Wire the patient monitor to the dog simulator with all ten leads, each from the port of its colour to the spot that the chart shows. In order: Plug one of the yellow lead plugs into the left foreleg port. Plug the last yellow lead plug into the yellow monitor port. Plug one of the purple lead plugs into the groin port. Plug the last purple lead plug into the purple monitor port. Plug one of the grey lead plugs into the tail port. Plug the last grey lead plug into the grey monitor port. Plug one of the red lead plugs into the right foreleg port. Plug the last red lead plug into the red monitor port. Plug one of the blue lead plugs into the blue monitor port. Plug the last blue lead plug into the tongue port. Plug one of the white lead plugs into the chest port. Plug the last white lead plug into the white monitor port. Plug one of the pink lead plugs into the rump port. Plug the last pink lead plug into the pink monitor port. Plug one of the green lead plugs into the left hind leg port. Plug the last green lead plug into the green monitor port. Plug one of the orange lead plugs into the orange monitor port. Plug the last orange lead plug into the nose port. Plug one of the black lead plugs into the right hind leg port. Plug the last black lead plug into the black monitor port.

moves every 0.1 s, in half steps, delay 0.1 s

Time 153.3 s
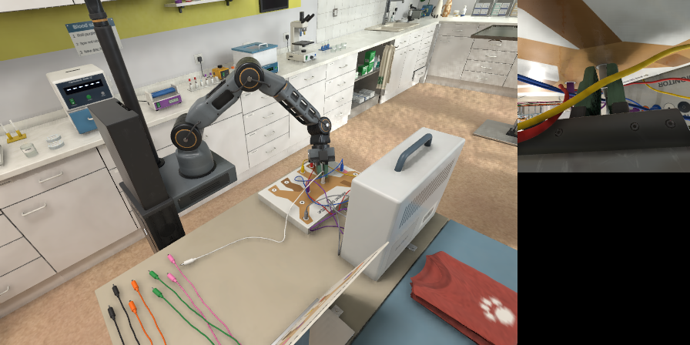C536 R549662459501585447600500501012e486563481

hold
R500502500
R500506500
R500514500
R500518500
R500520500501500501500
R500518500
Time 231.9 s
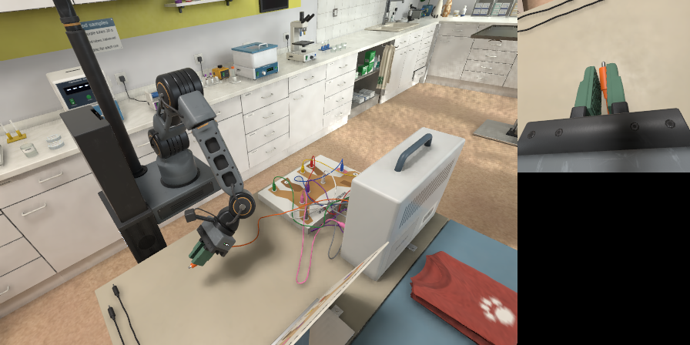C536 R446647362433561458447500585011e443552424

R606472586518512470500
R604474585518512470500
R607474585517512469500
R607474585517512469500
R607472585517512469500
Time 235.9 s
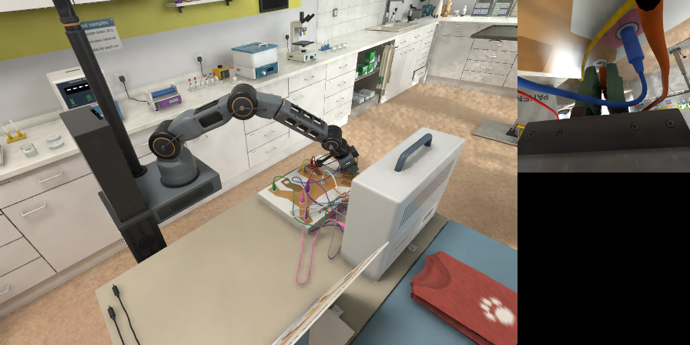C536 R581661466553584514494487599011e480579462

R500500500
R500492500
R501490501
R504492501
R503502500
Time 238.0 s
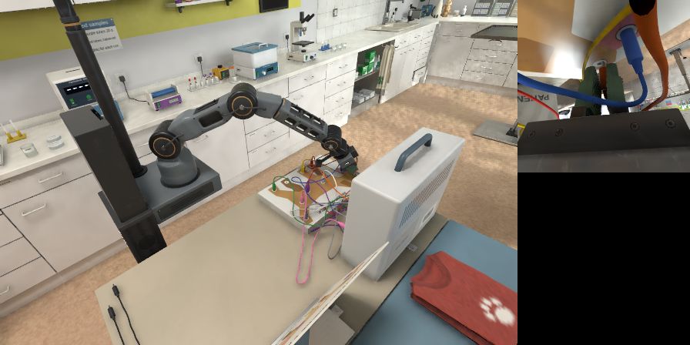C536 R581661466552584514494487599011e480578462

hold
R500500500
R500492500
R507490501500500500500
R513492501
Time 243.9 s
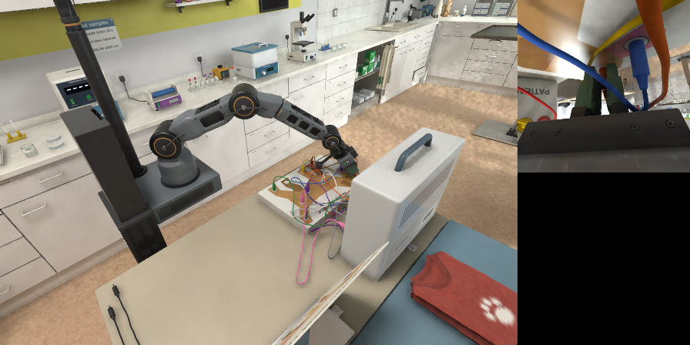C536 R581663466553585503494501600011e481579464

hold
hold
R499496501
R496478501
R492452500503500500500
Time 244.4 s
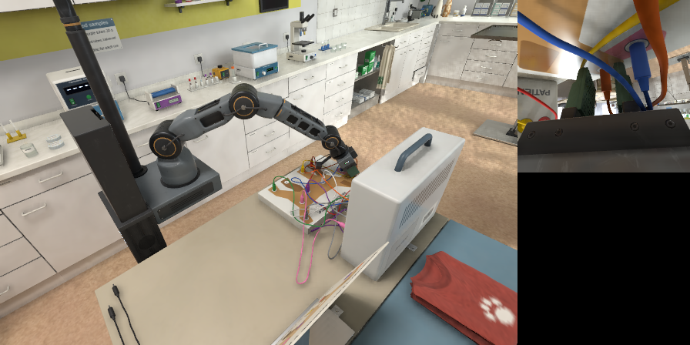C536 R581663466553585503493501600026e481579464

R483424500
R477402498
R475394498
R470398493500502503534
R443422475499508510500
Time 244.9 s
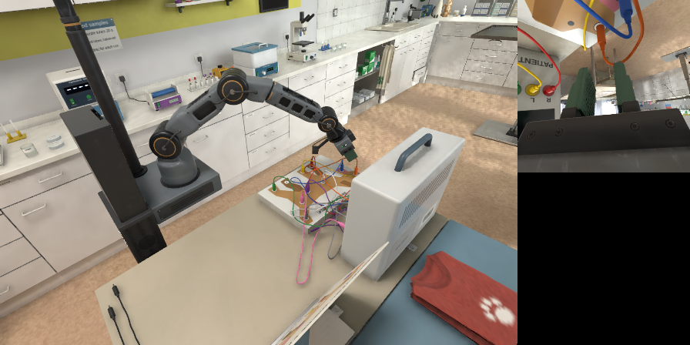C536 R576642466553584504493500600026e472564464

R412452453499512518500
R392478437500514525500
R383498431500516528500
R382508430500518528500
R379508430502518530500
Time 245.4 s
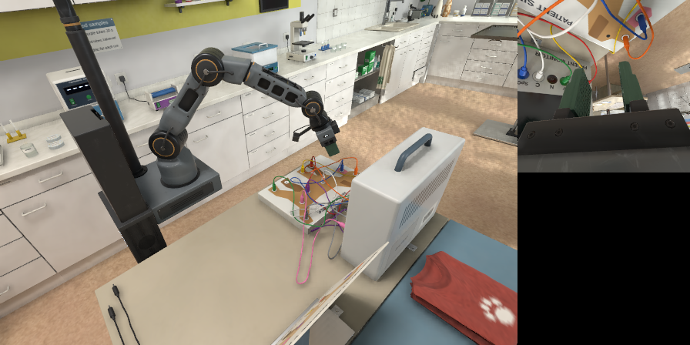C536 R553630453539592499504499600041e457548460

R379508430503516531500
R382508430505516530500
R379506430505518530500
R379506430505518530500
R379506430505518530500
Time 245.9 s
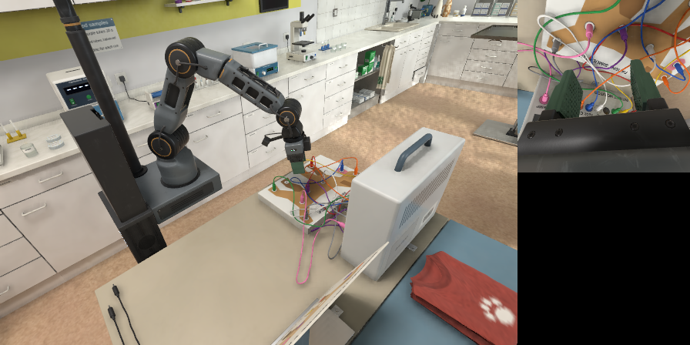C536 R520631434513599498520499598060e442539455

R380506431506518528500
R379508432509516528500
R380510434509516528500
R382514432509518528500
R380516431512518528500
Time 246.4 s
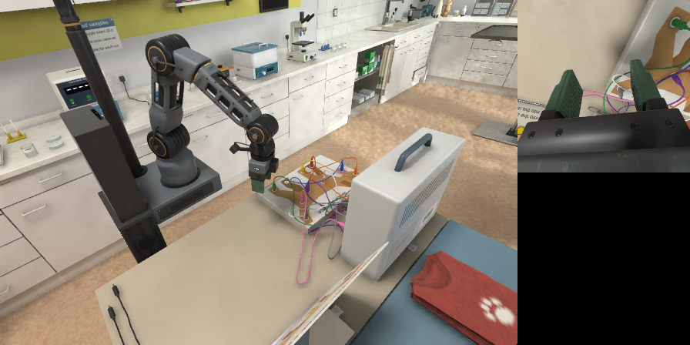C536 R487633416488599505536499593060e432536449

R380516434512516528500
R380516434510516527500
R380516434512518525500
R383516434515516525500
R382516432515516525500
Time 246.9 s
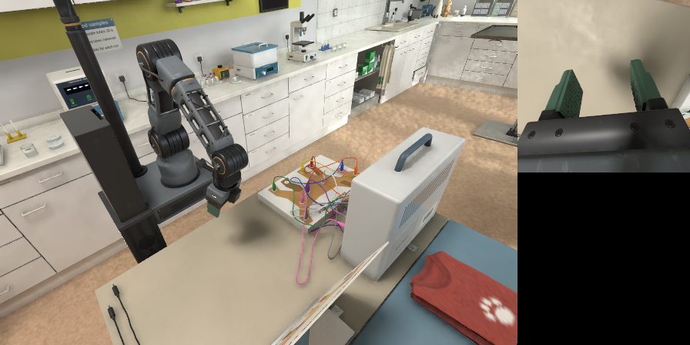C536 R454637398467592520551499586060e429538439

R383516434515516525500
R380516434516516524500
R380516434516518524500
R383514434516518524500
R384514435517516522500
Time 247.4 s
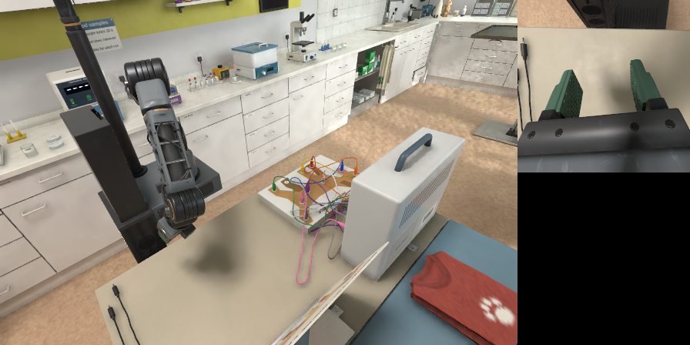C536 R422641380453579540564499577060e424546420

R384514435519516521500
R380516434520516522500
R382524435520516520500
R394532442519514518500
R427542460513508513500
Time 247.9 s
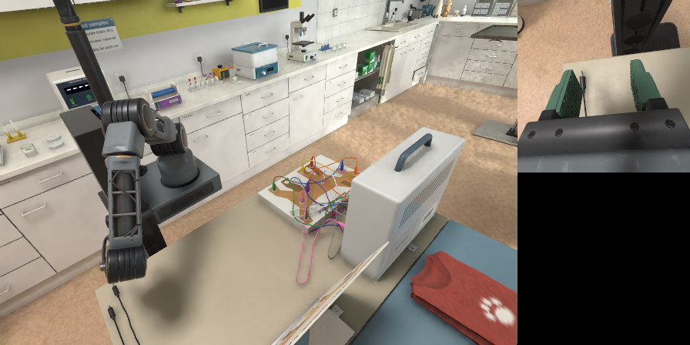C536 R391645362448560561576499565060e412564400

R463546481507504507500
R487530493
R496512499
hold
hold
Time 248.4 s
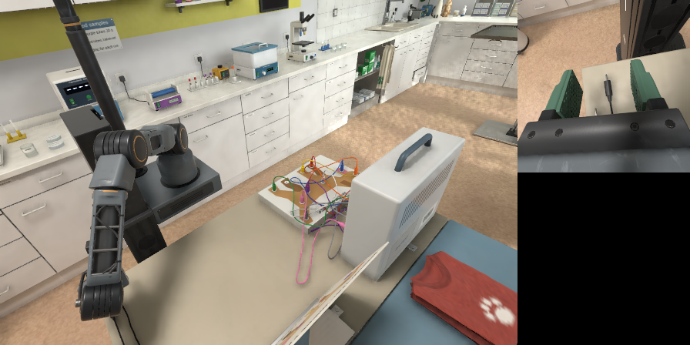C536 R381653357448553567579499561060e407577392

R499510499500498500463
R499522499
R499538499500496500500
R496550499
R496548499499496501500
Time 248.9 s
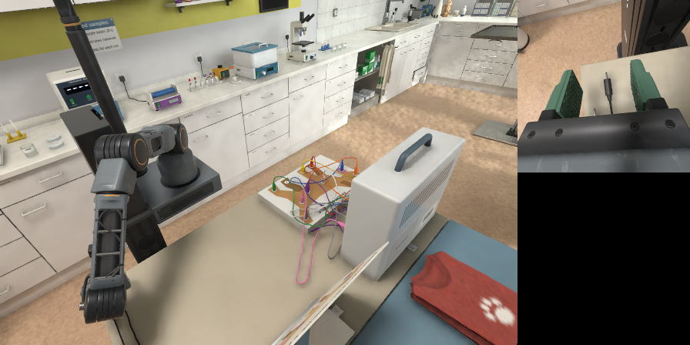C536 R380658357447553566578499563057e408580391

R497542500
R500536500
R499532499
R499524499
R500514500500500500477
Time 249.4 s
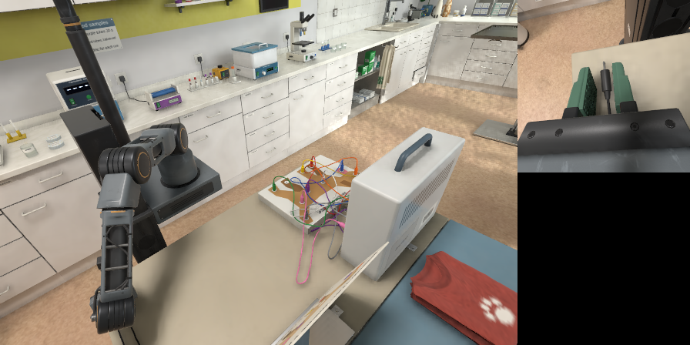C536 R380669357445553565577500564023e408588388

R501508501
hold
hold
hold
R496506499499500499500
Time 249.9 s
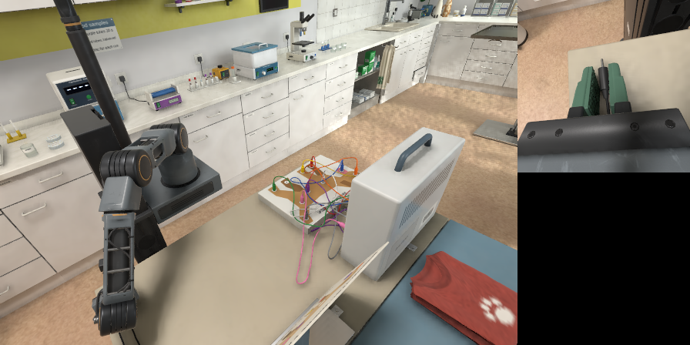C536 R380671357445552565577500564013e408589388

hold
hold
R496480499
R497452500
R500426503
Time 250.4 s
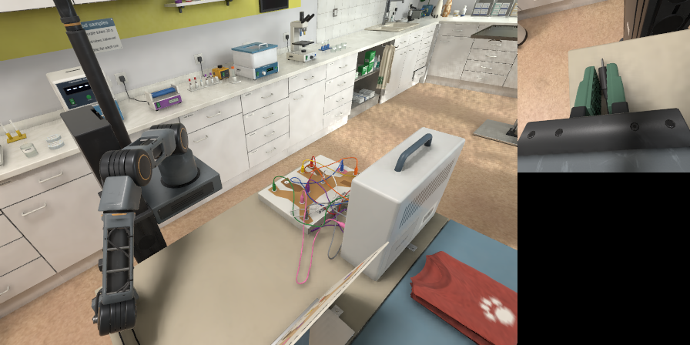C536 R380669357446553565577500564012e407588389

R507418507499500499500
R530422524493498493500
R556432546486498489500
R582456565480498483500
R596476576477496478500
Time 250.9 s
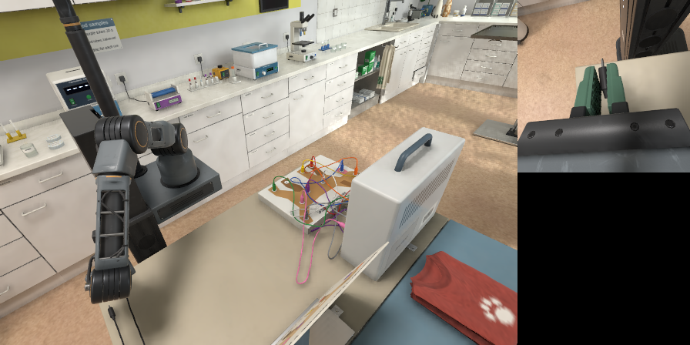C536 R386649362447560561576500565012e410567398

R603484583474496475500
R604484585474498475500
R606484583474498475500
R607484585474498475500
R606484583476498473500
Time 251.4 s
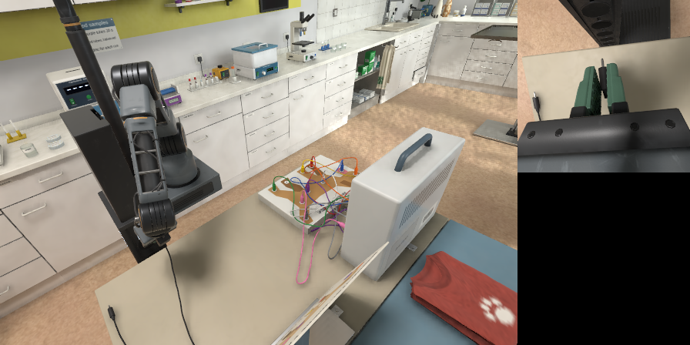C536 R413644384460582541573501568012e418544422

R604484582476496473500
R604482582476496473500
R606482583477496472500
R607482585477498472500
R606480583477498472500
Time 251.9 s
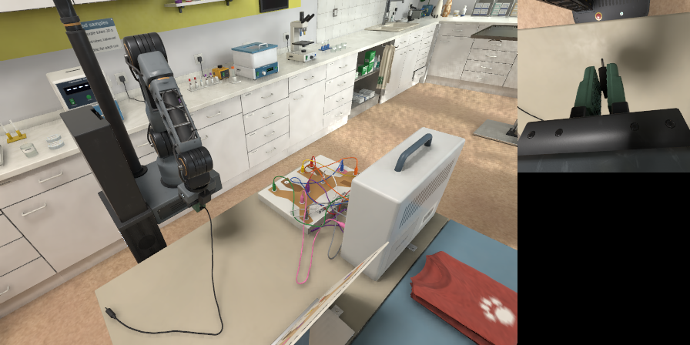C536 R442639407480596518570501571012e418533449

R606480583477496472500
R606480583477496472500
R607480585477496472500
R607482585478496471500
R610484585478496471500
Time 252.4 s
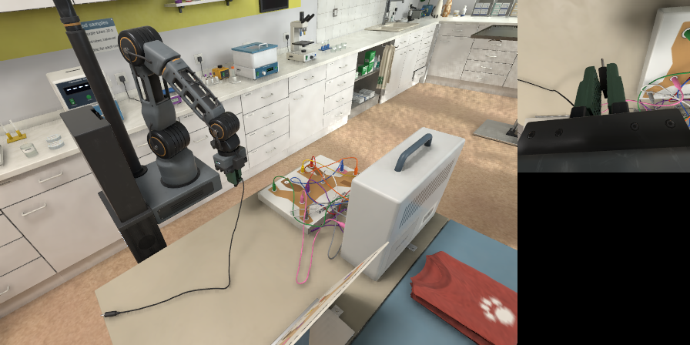C536 R467634427501600497568501573012e410531463

R610484585478496471500
R609486586478496471500
R606490586478496471500
R602506582478496473500
R589530572483496478500
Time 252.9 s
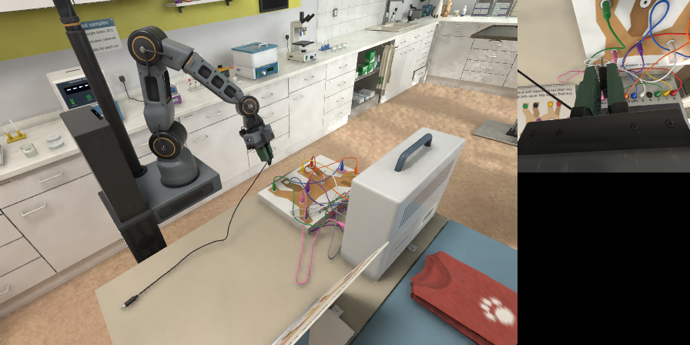C536 R499630452530592473566501575012e418531464

R559566546490496485500
R526592519497498492500
R507594507
R501582504
R501560501
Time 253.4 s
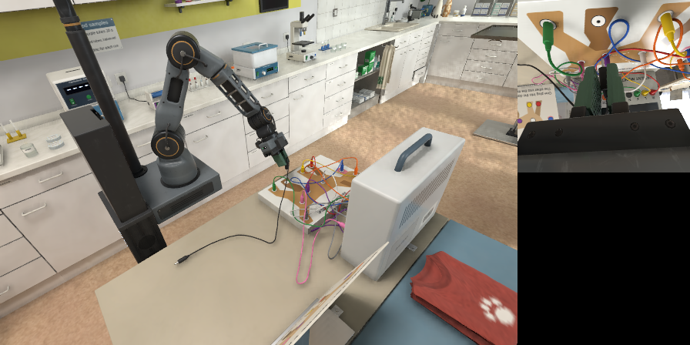C536 R512648462541585466564500577012e441538470

R500538500
R500518500
hold
hold
hold
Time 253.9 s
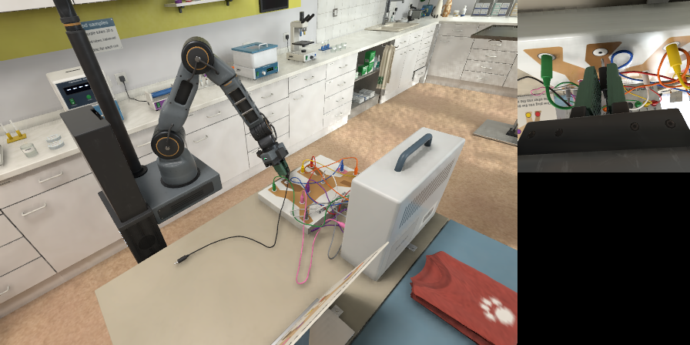C536 R512657462541585466564500577012e448542471

R497504500
R496508499
R496508499
R499508499
R500510500
R501514501
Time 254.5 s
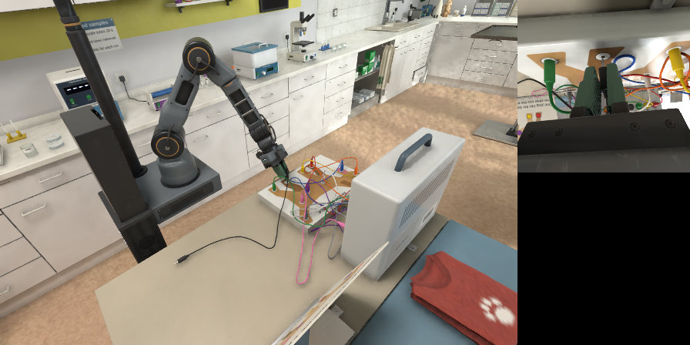C536 R511659462541585466564500577012e449543471

hold
hold
hold
R499514499
R499522499
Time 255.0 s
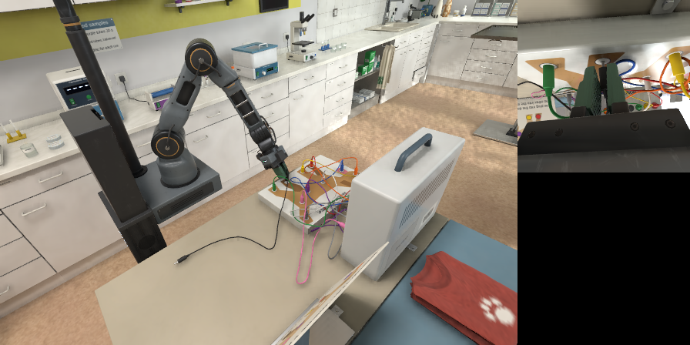C536 R511660462541585466564499577012e450544472

R499522499
R499522499
R500518500500500503500
hold
R499506499
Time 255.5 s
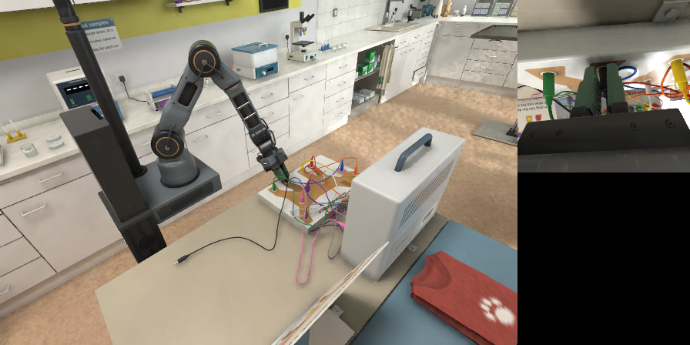C536 R511663462542584466564499577012e453545472

R499498499
hold
hold
R499500499500500500511
R500504500500500500515
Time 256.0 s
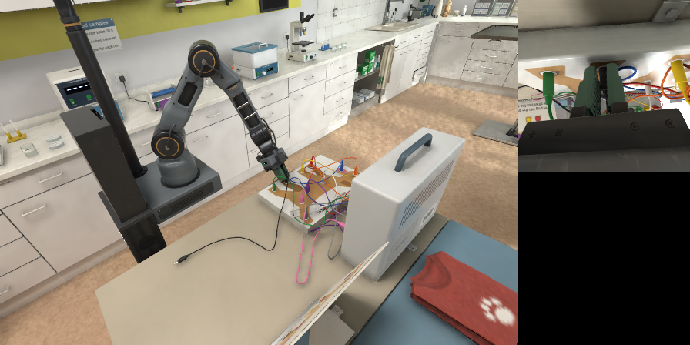C536 R511663462541585466564500577012e452545472

hold
hold
R500502500
hold
hold
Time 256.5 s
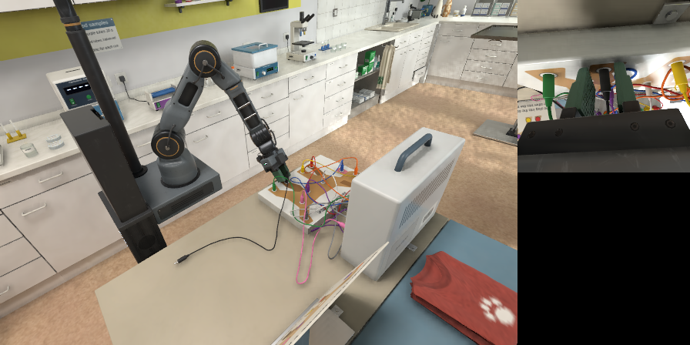C536 R511663462541585466564500577027e453545472

R500496500
R497476503
R492450506
R486420512
R483400514
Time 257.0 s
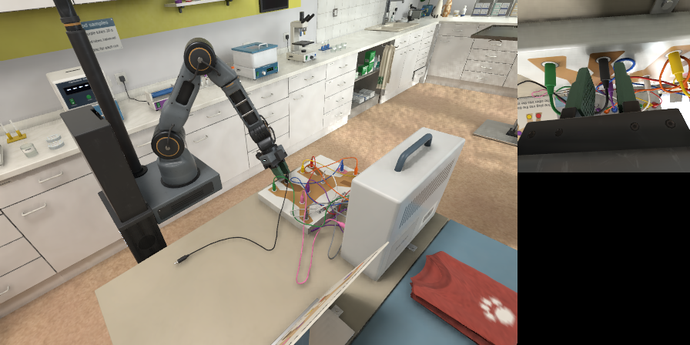C536 R511658463541585466564500577027e448542472

R479396516
R476398513501498504534
R462412502510492515500
R446430489519486527500
R435446481523480536500
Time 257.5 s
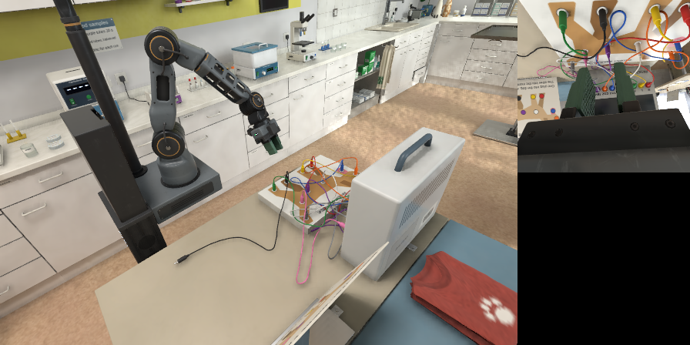C536 R504631466538588470562500579027e421532467

R426456478526476542500
R418464473528472546500
R406468459525466549500
R397472442519460546500
R396486424512456537500
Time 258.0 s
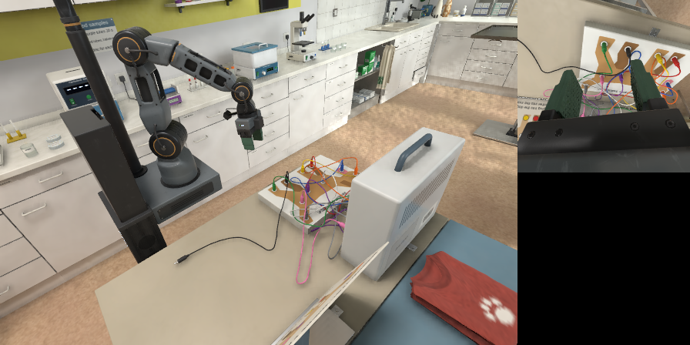C536 R482619458505600498541500591061e404531464

R397500411506454525500
R404514404500456511500
R409522401497456506500
R411524397497454506500
R412528395496454510500
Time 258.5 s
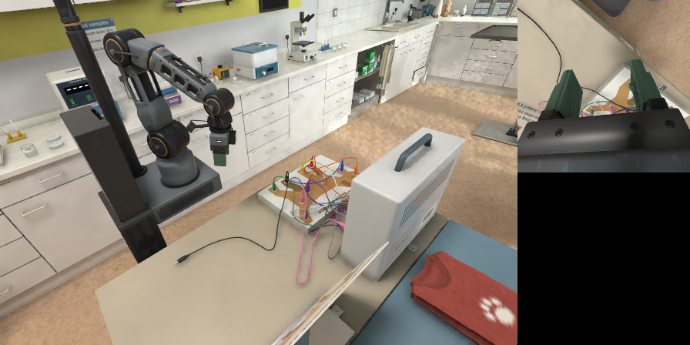C536 R455619435486599501500499600061e396532471

R416536394492458520500
R423544392488460533500
R438552395482464547500
R446556400475468554500
R456556407471472556500
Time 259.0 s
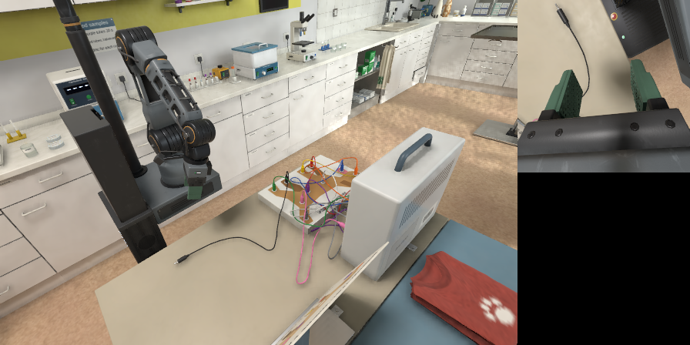C536 R434630407466593487462499592061e408531464

R465556413468474556500
R469562414464474554500
R475566425467478546500
R485566452478486529500
R494552477487492513500
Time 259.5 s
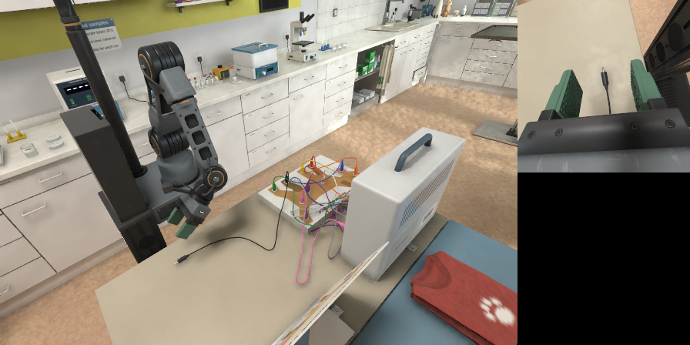C536 R425645385436563456443499582061e433541435

R498526493
hold
hold
R500510500500498500463
R500522500
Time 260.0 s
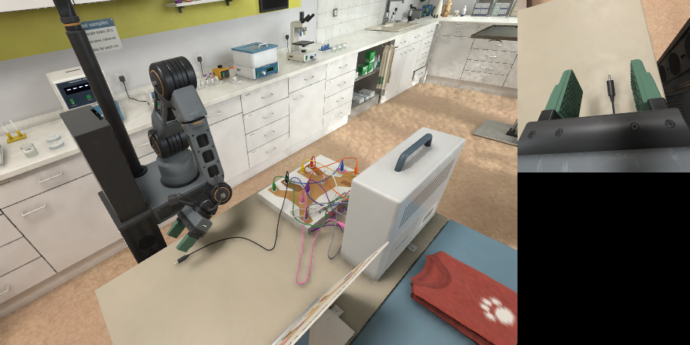C536 R423653381433553448439500579061e439547428

R500538500
R501550499
R500548500
R500540500
R500536500
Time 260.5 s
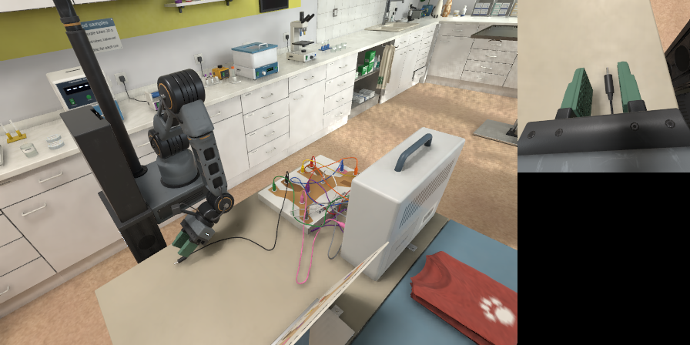C536 R423664381433553448438500579029e444554421

R500532500500498500500
R500524500
R500516500500500500477
R500508500
hold
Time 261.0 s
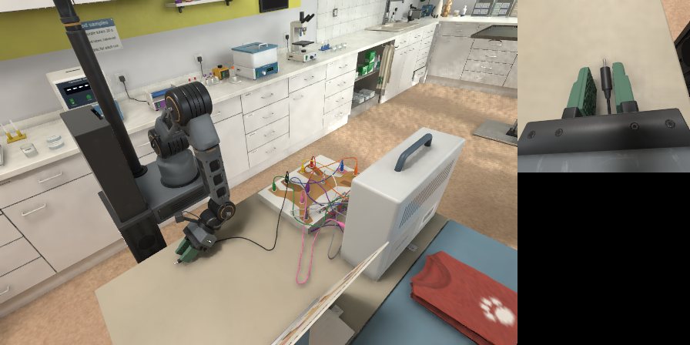C536 R423671381433552447438500578024e448561417

hold
hold
hold
hold
hold
R500486497
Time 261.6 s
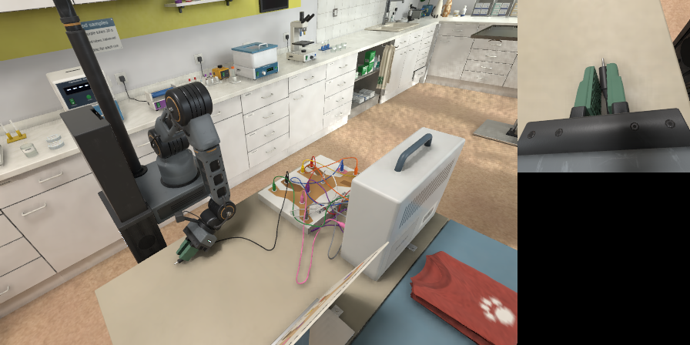C536 R423671381433552447438499579012e448561417

R500462497
R500432500
R506416503500498500500
R530414509500492500500
R555420518500484500500
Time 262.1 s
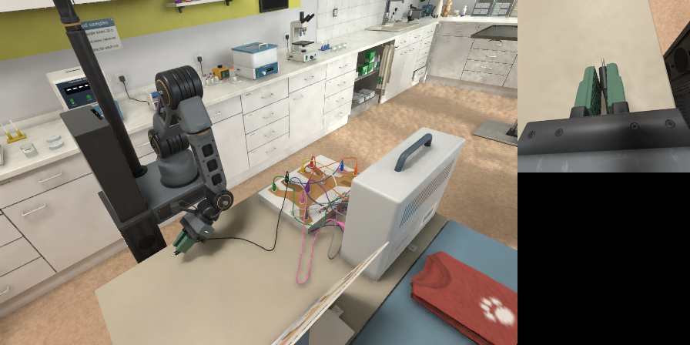C536 R424658381434553447437500578012e441550425

R591438527499472501500
R615458534500466500500
R628468535500462500500
R629468536500462500500
R631468538500462500500
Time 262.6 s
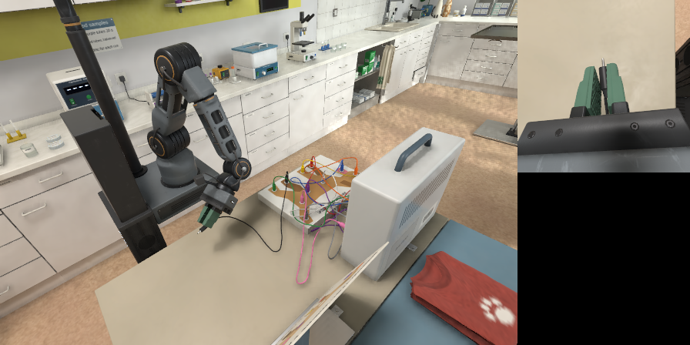C536 R449642388450553432419500559012e440541444

R631468538500460500500
R631470538500460500500
R632470539500460500500
R632474539500462500500
R634478540501460499500
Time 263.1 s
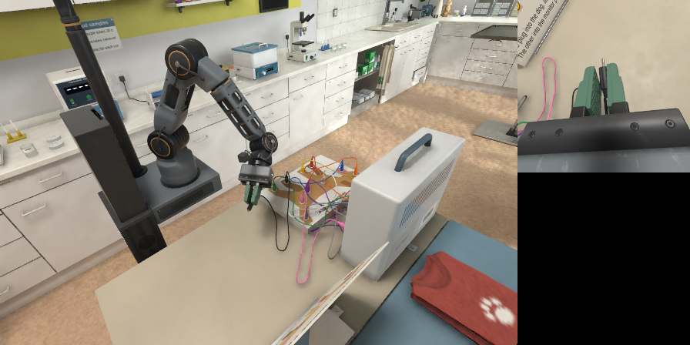C536 R485633398477553418404499526012e445541454

R634486540501460499500
R634492540499460499500
R635498542499460499500
R635500542500460500500
R636500543500458500500
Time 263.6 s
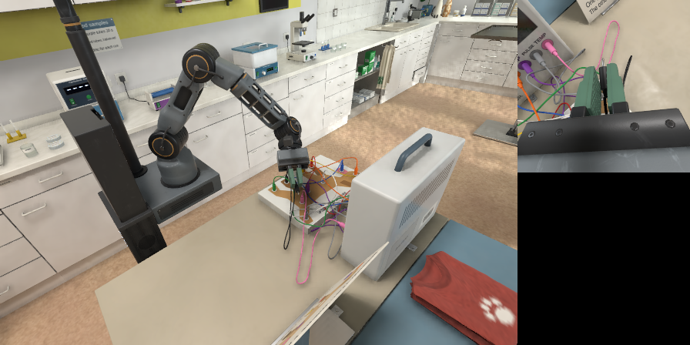C536 R521630410508553416400500490012e454546459

R635500545501458499500
R635500545500458497500
R635502545499458499500
R635508545500460500500
R628518541500462500500
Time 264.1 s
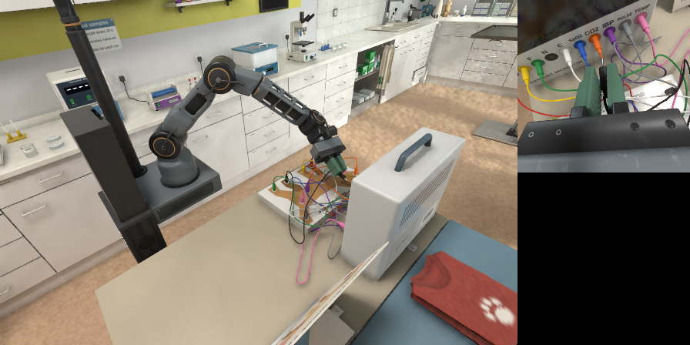C536 R558629422539553425411499454012e467557462

R596550521500472497500
R562580502500482497500
R541582484
R529566473
R521538473
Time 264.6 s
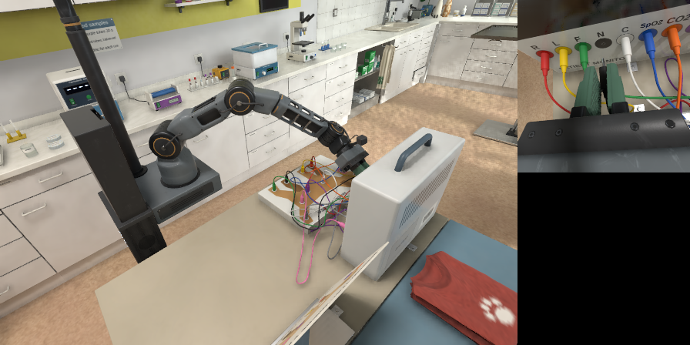C536 R581643426554553435423500436012e479576461

R515516479
R508504489
hold
hold
hold
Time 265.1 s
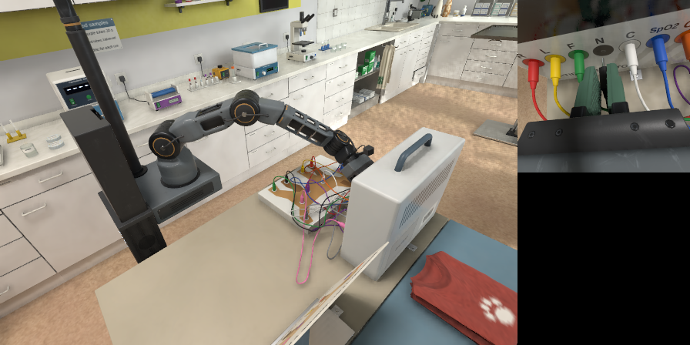C536 R585648421554553435423500436012e482583459

R503502494
R504502490
R504502490
R506500491
R508498491
R508500491
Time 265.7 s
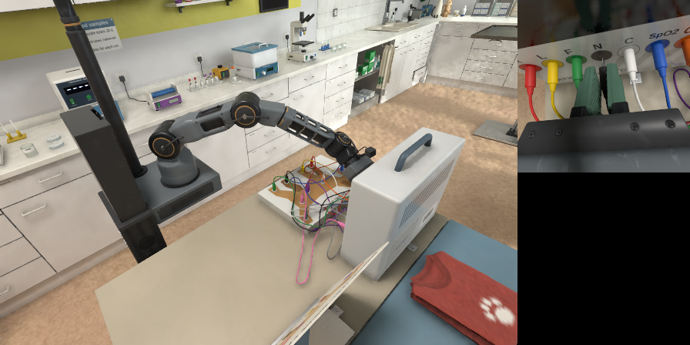C536 R586648419554553435423500436012e482585458

R506500494
hold
hold
R508500489
R514500483
